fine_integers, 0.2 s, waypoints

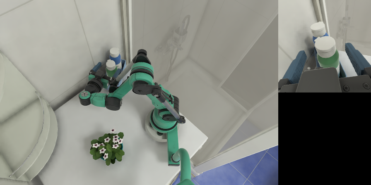R 231 -187 154, -33 -91 -26, -94 34 0, 76. Camera 108 277 819, -1 -47 -88, -100 -2 2
23056,-18680,15391,11018,-15731,8423,7587

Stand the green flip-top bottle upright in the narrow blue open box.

23695,-17152,19138,11588,-15442,8859,7587
